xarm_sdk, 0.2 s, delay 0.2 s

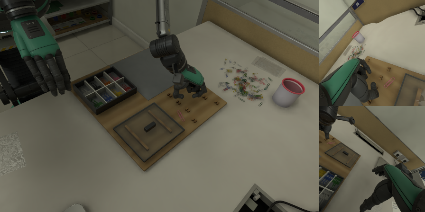R 431 9 207, 0 0 -100, 100 0 0, 96, tips 15 -12 123, 21 106 124, 4 106 125, -13 107 122, -28 104 102. L 606 352 67, 0 0 -100, -49 -87 0, 16, tips 17 -25 107, 17 -69 108, 6 -44 74, -10 -40 66, -22 -39 60. Camera 892 -104 609, -43 49 -75, 64 76 13
right.set_servo_cartesian([430.6, 9.2, 206.6, -180.0, 0.0, 90.0])
right.set_gripper_position(850)
right.move_thumb(14.9, -12.0, 123.1)
right.move_index(21.1, 105.6, 124.2)
right.move_middle(3.9, 106.3, 125.3)
right.move_ring(-12.6, 106.7, 121.6)
right.move_little(-28.2, 104.3, 102.2)
left.set_servo_cartesian([605.6, 351.5, 67.3, 179.8, -0.3, -29.5])
left.set_gripper_position(146)
left.move_thumb(17.2, -25.0, 106.5)
left.move_index(17.0, -69.0, 108.0)
left.move_middle(6.4, -44.0, 74.1)
left.move_ring(-9.7, -40.0, 66.1)
left.move_little(-21.5, -39.0, 59.6)

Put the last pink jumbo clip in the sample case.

right.set_servo_cartesian([430.6, 9.3, 206.6, -180.0, 0.0, 90.0])
left.set_servo_cartesian([613.6, 332.8, 35.3, 181.5, -0.4, -41.6])
left.set_gripper_position(143)
left.move_thumb(17.2, -25.1, 106.9)
left.move_index(16.7, -68.2, 107.7)
left.move_middle(6.6, -43.2, 73.2)
left.move_ring(-9.7, -40.0, 66.2)
left.move_little(-21.4, -39.1, 59.3)
